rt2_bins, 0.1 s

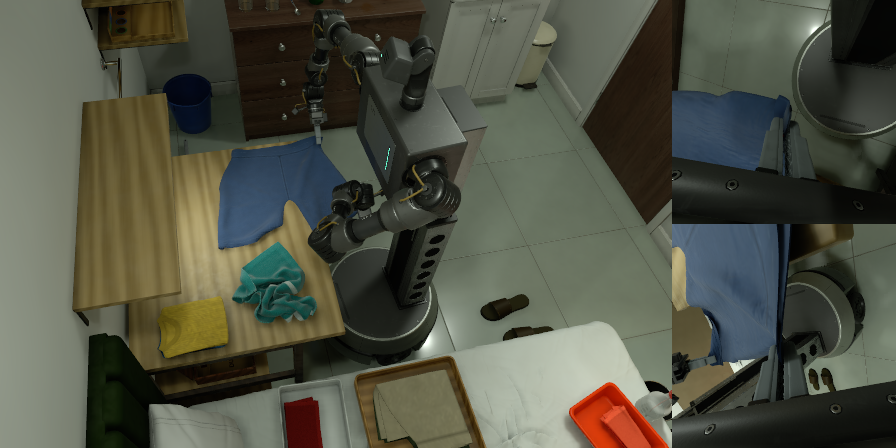R 160 -488 782, 9 71 -70, -12 -69 -72, 3. L 103 -105 781, -17 -34 -92, 4 93 -36, 5. Base. Camera 634 982 2429, -21 -53 -82, -95 30 5

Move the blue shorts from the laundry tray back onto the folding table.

0 130 128 124 126 130 127 252 132 127 119 131 128 132 239 128 128 128
